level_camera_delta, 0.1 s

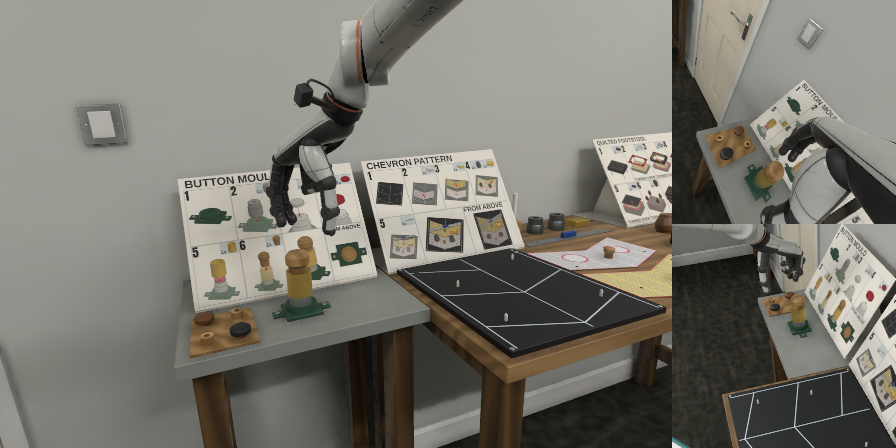R -64 168 667, 0 100 1, -73 -1 69, 89, tips 21 11 177, 34 121 178, 9 121 178, -14 58 90, -31 57 81. Camera 373, -1 26 97, 100 6 0

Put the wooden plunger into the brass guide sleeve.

R516486470499500499501t500500500i500501500m500501500r500500502l500500501
